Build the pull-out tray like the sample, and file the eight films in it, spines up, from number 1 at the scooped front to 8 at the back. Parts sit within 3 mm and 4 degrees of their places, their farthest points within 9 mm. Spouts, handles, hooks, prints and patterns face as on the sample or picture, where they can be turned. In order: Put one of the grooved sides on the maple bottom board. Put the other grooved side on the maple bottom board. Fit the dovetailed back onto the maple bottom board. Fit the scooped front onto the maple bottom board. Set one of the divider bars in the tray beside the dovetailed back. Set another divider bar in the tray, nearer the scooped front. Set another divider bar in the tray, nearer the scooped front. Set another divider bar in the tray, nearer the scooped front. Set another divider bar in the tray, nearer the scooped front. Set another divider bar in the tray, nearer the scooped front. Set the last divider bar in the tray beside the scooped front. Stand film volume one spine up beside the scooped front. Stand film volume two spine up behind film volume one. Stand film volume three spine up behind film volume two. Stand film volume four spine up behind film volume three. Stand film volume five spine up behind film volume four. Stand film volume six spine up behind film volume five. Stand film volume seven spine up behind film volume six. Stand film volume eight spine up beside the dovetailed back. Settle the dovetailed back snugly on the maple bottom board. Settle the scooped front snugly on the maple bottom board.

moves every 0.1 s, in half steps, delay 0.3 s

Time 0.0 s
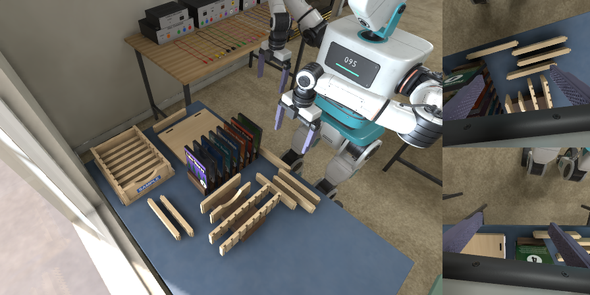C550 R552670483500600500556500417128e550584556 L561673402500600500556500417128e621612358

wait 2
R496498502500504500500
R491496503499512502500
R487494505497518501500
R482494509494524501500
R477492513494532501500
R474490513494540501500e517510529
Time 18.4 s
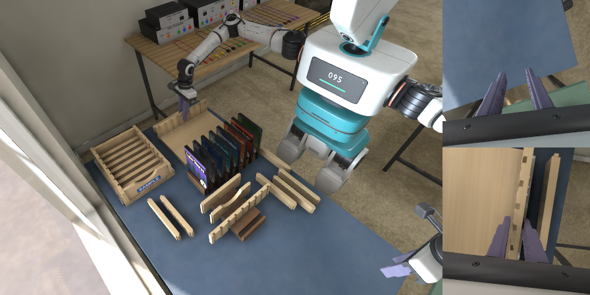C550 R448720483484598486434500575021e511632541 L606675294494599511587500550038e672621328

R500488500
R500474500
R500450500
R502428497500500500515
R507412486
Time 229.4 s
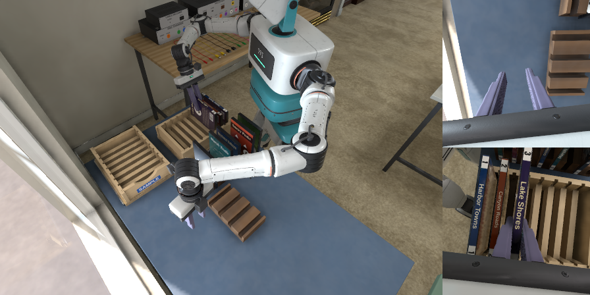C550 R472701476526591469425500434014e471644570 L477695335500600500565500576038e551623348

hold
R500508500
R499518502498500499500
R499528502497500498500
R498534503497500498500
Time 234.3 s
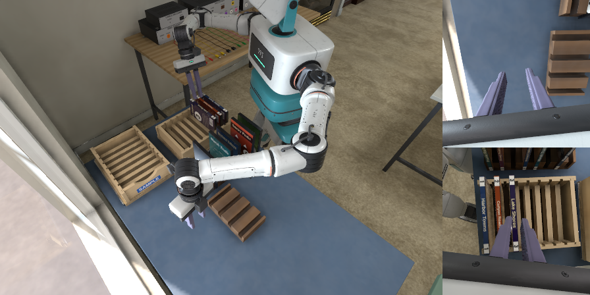C550 R471683477515594470410500456024e470634570 L477695335500600500565500576038e551623348

R504502501515534503500
R507500500513534502500
R508500498513534502500
R511502498514534500500
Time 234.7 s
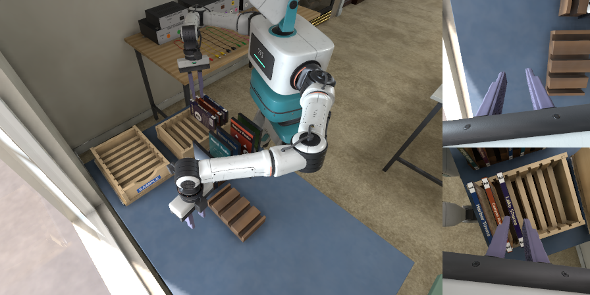C550 R471683477504597477402500481025e467631565 L477695335500600500565500576038e551623348

R513502499516534499500
R513500499514534497500
R516500499514532497500
R519500496514532497500
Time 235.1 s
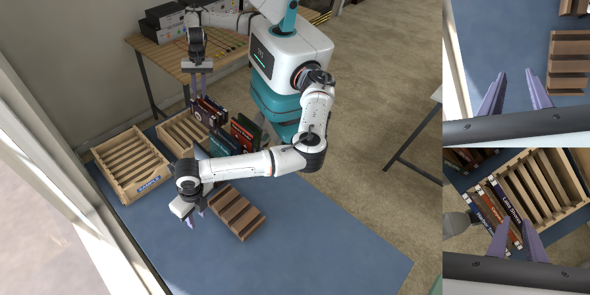C550 R473684476499599488400500507025e465628557 L477695335500600500565500576038e551623348

R519500496512534496500
R519500496513534495500
R522500496515534493500e495486465
R523500494512534494500
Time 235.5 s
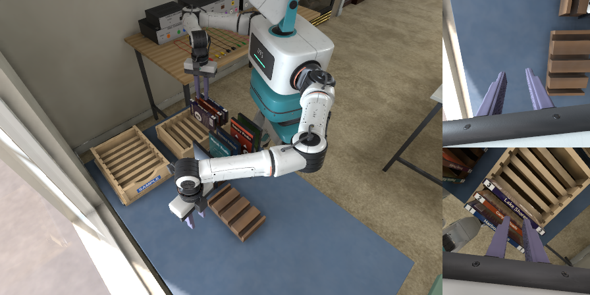C550 R477683476499600499405500532025e463626549 L477695335500600500565500576038e551623348

R523498494510534492500
R523498494511534491500
R525500493511532491500
R526500494510532490500
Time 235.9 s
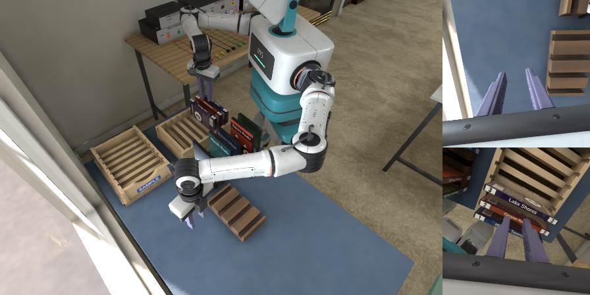C550 R482683475505600508417500556025e462624542 L477695335500600500565500576038e551623348

R526500494510534490500
R525500493510534490500
R526500491508534488500
R526498491506534487500
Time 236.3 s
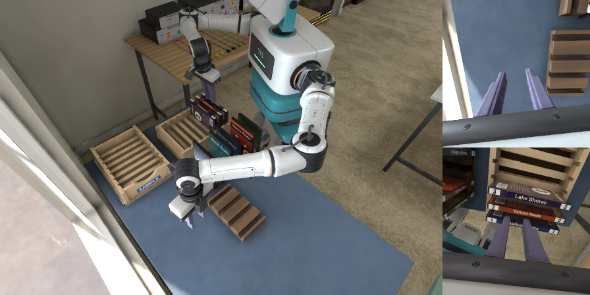C550 R488683474515598514434500575025e462624537 L477695335500600500565500576038e551623348

R526498491506532487500
R526498491505532486500
R526500491505534486500
R524498490504534488500
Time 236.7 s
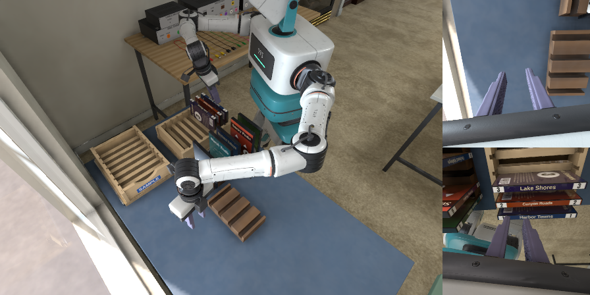C550 R493683472528595514456500590025e462626536 L477695335500600500565500576038e551623348

R524498490502534487500
R522498489502534487500
R521498488500534486500
R520498489500532486500
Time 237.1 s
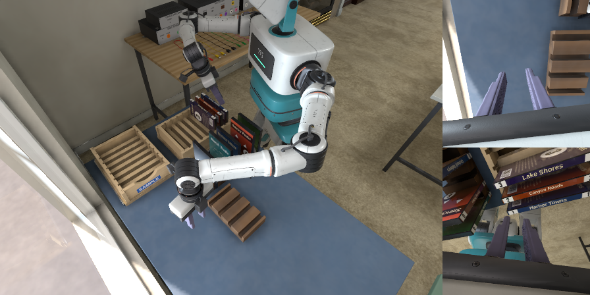C550 R499683469540591508481500598025e462628539 L477695335500600500565500576038e551623348

R518498491500532486500
R515498489497534486500
R515498489496534485500
R512498489496534485500
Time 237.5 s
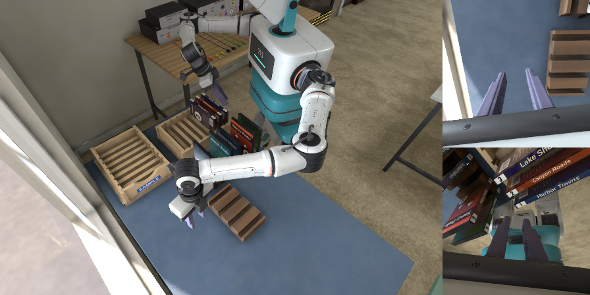C550 R504682467551586497507500600025e462631544 L477695335500600500565500576038e551623348

R511498491496534485500
R510496490495534487500
R507496490494532488500
R504498491494532488500
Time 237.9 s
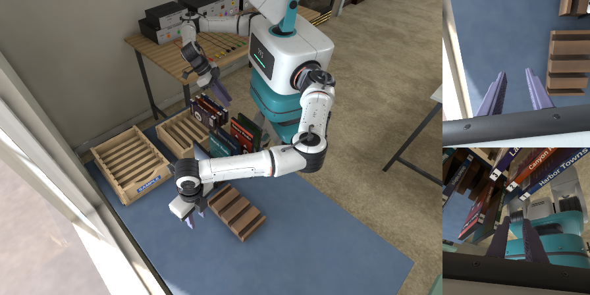C550 R507682464557580480533500594025e464635554 L477695335500600500565500576038e551623348

R502498489494534488500
R503498492492534487500
R502498494491532489500
R499502494491526492500
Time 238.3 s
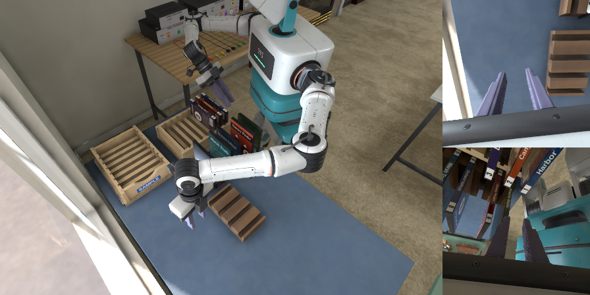C550 R508681462557573462556500583025e467637564 L477695335500600500565500576038e551623348

R499506494495520494500
R498514496496514495500
R499518497497508498500
R500514500
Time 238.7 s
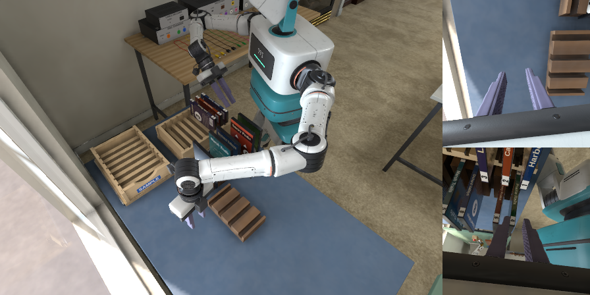C550 R508681461551566445573500568025e472640573 L477695335500600500565500576038e551623348

hold
hold
hold
R505508493
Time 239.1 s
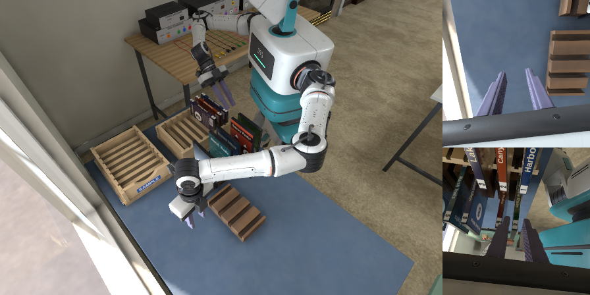C550 R508684460549564441577500564025e473641575 L477695335500600500565500576038e551623348

R512516486503500499500
R521528476
R528538466
R532542464e483516454
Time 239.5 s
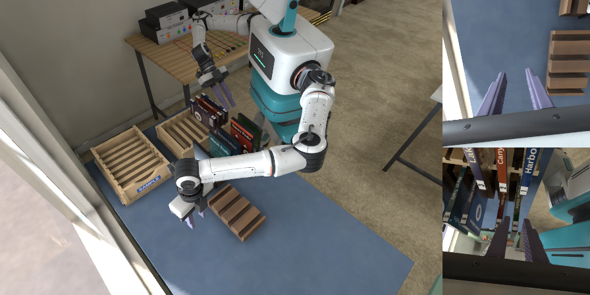C550 R509686459550565442576499564025e472642573 L477695335500600500565500576038e551623348

R532540464500500500500e483512454
R531538465e486518457
R529536469
R526534469500500500500
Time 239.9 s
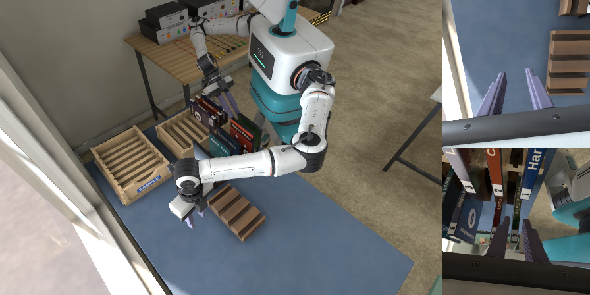C550 R516695451550565442576498565025e469645564 L477695335500600500565500576038e551623348

R525532471
R519524479
R513516485
R506510492
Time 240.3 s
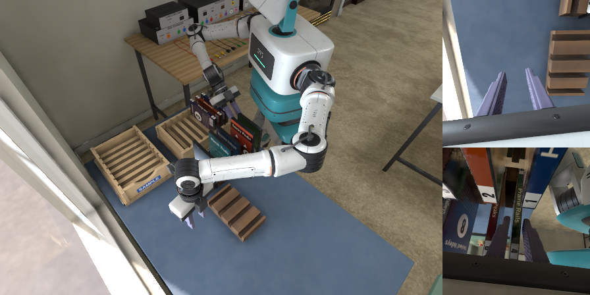C550 R522703444550565443576498565025e467651554 L477695335500600500565500576038e551623348

hold
hold
R501498503500500500485
hold
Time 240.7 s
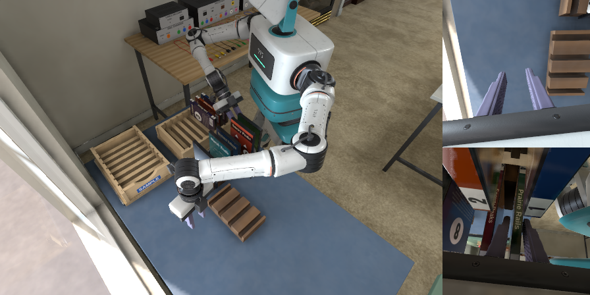C550 R524705442550565442576498565025e467652552 L477695335500600500565500576038e551623348

R500500500
hold
hold
hold
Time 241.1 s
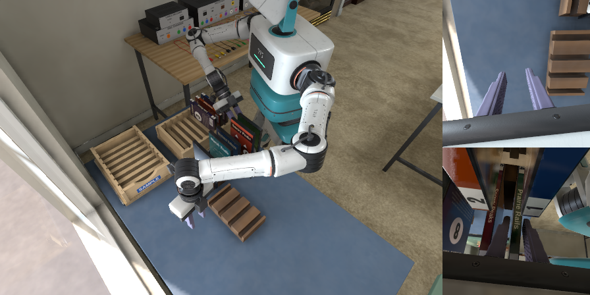C550 R524705442550565442576498565025e467652552 L477695335500600500565500576038e551623348

hold
hold
R500488500
R500474500
R502450501
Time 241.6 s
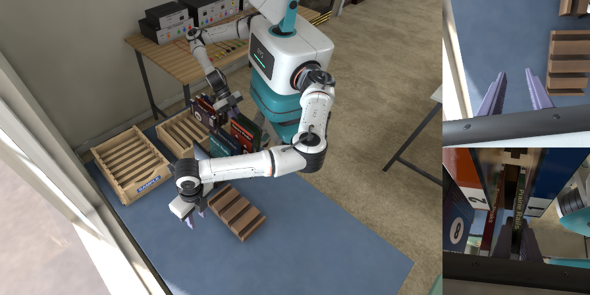C550 R524705442550565442576499565014e467652552 L477695335500600500565500576038e551623348

R502428501
R500408500
R498398503
R487396515
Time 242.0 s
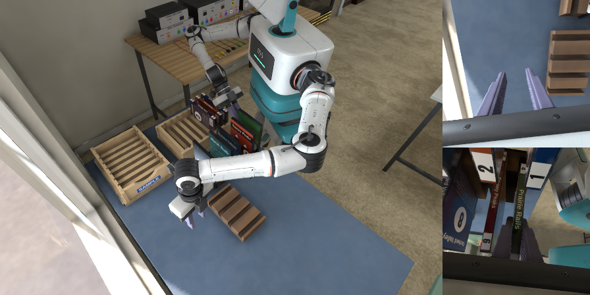C550 R524694442550565443576499565014e465647552 L477695335500600500565500576038e551623348

R476400527
R462408537
R449418543
R434430542
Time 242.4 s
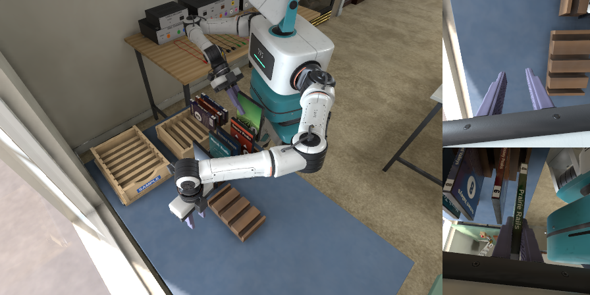C550 R521672446550565443576499564014e464636556 L477695335500600500565500576038e551623348

R422442536
R409460527500498500500
R397476519502496501500
R391490517503492502500
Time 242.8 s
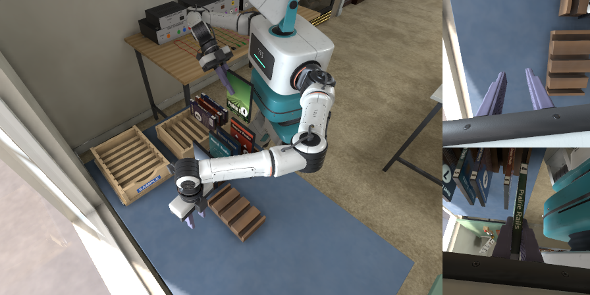C550 R507656455550565443576498565014e468631566 L477695335500600500565500576038e551623348

R392500520505486503500
R398506529507480507500
R409508537509474511500
R434508540510470514500
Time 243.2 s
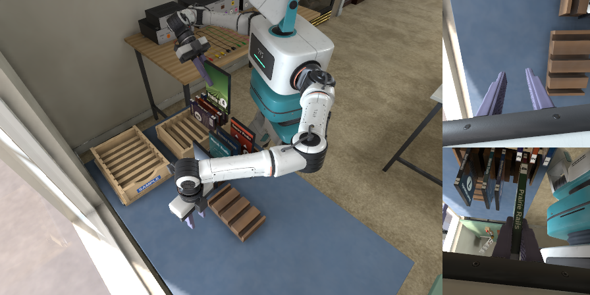C550 R485652460553567448571498570014e467630564 L477695335500600500565500576038e551623348

R459508535510468514500
R479508524509468516500
R491508513509466516500
R497506508509466516500e493470457
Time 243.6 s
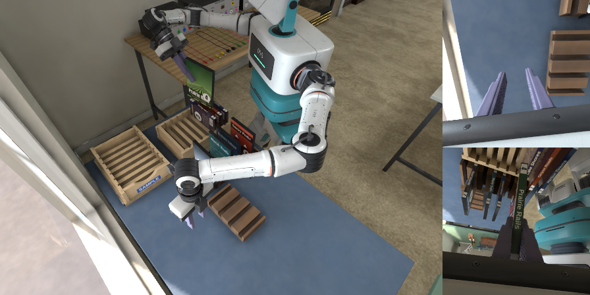C550 R470653468557574465554499584014e464627555 L477695335500600500565500576038e551623348

R498504506507466515500e497456462
R497502505504466515500e504448473
R497504505503468517500e504452473
R497502505503468517500e508452478
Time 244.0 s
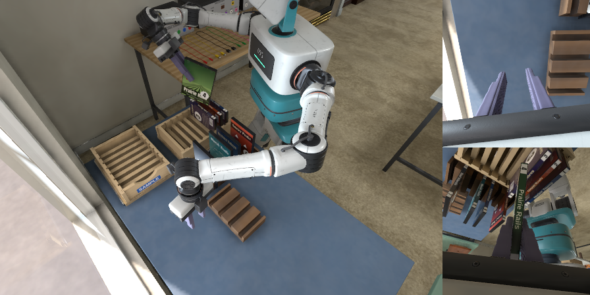C550 R469654470555582484530498595014e463620546 L477695335500600500565500576038e551623348

R497502505501466516500e511450481
R497502505499466516500
R495502504499468516500e509468487
R495500504499468516500e512460486
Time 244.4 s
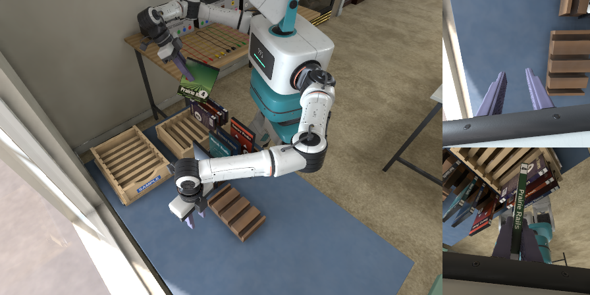C550 R468654472546589499505498600014e464609541 L477695335500600500565500576038e551623348

R495500504499466516500e512462489
R496502502497466515500
R494502501494468515500
R494500501493468514500
